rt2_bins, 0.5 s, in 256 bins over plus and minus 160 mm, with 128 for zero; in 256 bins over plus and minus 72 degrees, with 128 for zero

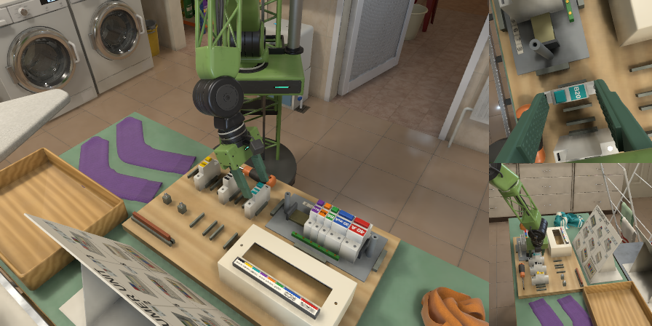R 815 51 97, 23 35 -91, 82 -57 -1, 58. Base. Camera 1437 63 720, -75 -5 -66, -4 100 -3

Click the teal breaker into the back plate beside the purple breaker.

0 128 128 117 128 128 128 114 128 128 128
